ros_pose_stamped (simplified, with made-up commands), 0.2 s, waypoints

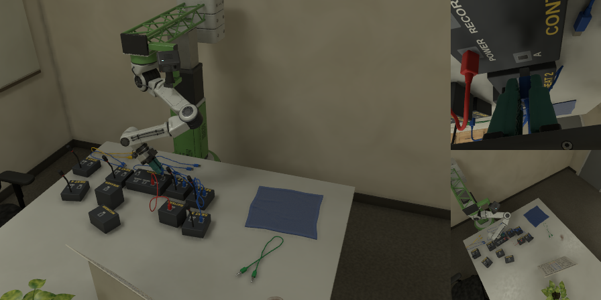R 568 156 105, -1 61 -79, -100 -1 0, 14. Base. Camera 2138 1174 1314, -79 -33 -51, -37 93 -3
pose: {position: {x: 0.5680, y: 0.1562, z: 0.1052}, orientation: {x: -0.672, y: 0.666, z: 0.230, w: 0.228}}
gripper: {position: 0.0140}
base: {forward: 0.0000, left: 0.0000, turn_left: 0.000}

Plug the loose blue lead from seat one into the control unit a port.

pose: {position: {x: 0.5665, y: 0.1560, z: 0.0913}, orientation: {x: -0.672, y: 0.666, z: 0.230, w: 0.228}}
gripper: {position: 0.0000}
base: {forward: 0.0000, left: -0.0005, turn_left: 0.000}
